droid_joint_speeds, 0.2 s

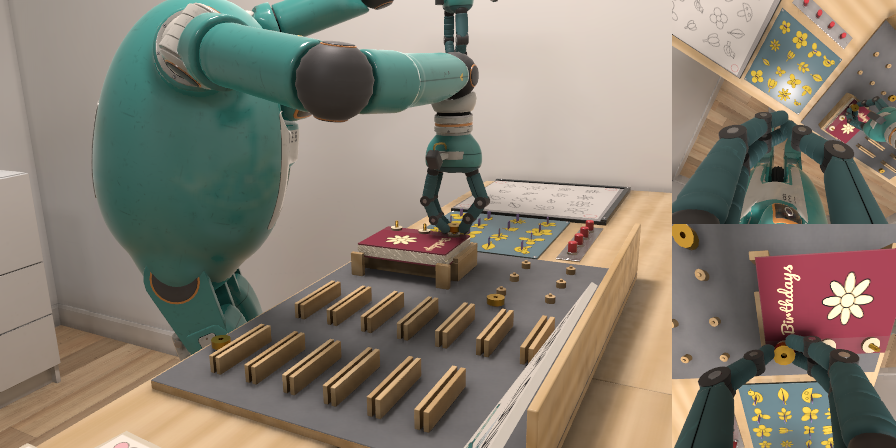R joints 61 69 -54 114 80 -89 -91, 411 -263 86, 0 -1 -100, -85 53 0, 13, tips 0 -18 145, 12 10 146, -12 15 147. L joints 113 31 -66 74 -77 104 -21, 468 -18 336, 0 0 -100, -1 -100 0, 0, tips 0 5 144, 12 -4 147, -12 -4 147. Torso joints 478. Base. Camera 208 -1293 375, 1 97 -26, 100 -2 -5

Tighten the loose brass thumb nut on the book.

[-0.01, -0.02, 0.00, -0.03, 0.02, -0.02, 2.25, 1.00, 0.000, -0.009, 0.008, 0.000, 0.013, 0.006, 0.000, 0.010, 0.005, -0.01, -0.01, 0.00, -0.01, 0.00, 0.00, -0.01, 1.00, 0.000, 0.000, 0.000, 0.000, 0.000, 0.000, 0.000, 0.000, 0.000, 0.002, 0.000, 0.000, 0.00]
